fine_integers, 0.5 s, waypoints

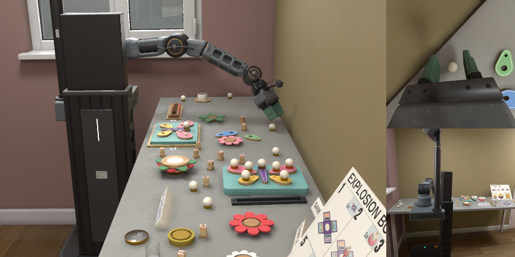R -105 -713 74, -37 -50 -78, -81 58 1, 49. Base. Camera -1972 -454 612, 95 4 -30, 4 -100 -2
-10511,-71269,7410,11509,-22366,3939,4949,0,0,0

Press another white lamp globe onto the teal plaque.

-9694,-70694,2768,11418,-22473,3967,4949,0,0,-1
